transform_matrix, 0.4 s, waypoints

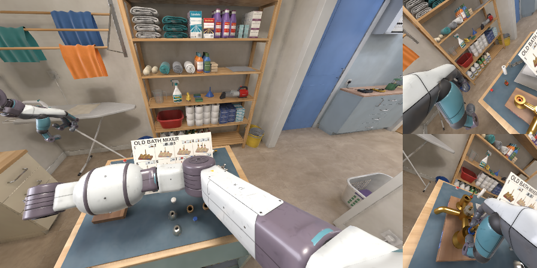R 513 356 108, 0 1 -100, 93 -37 0, 12, tips 25 35 133, 26 79 136, 9 55 79. L 721 502 341, 0 0 -100, -92 40 0, 24, tips 24 -28 133, 25 -89 135, 9 -54 92. Base. Camera 122 -16 708, 79 -15 -59, -18 -98 0
right matrix: 0.373 0.928 0.002 0.513 0.928 -0.373 0.008 0.356 0.009 -0.001 -1.000 0.108; gripper: 0.012; thumb: 0.025 0.035 0.133; index: 0.026 0.079 0.136; middle: 0.009 0.055 0.079
left matrix: -0.398 -0.917 -0.005 0.721 -0.917 0.398 -0.001 0.502 0.002 0.004 -1.000 0.341; gripper: 0.024; thumb: 0.024 -0.028 0.133; index: 0.025 -0.089 0.135; middle: 0.009 -0.054 0.092
base: 0.000 0.000 0.000

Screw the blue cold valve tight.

right matrix: -0.381 0.925 -0.004 0.517 0.925 0.381 0.002 0.357 0.004 -0.003 -1.000 0.108; gripper: 0.019; thumb: 0.025 0.030 0.134; index: 0.025 0.084 0.136
left matrix: -0.398 -0.917 -0.005 0.722 -0.917 0.398 0.000 0.502 0.002 0.004 -1.000 0.341
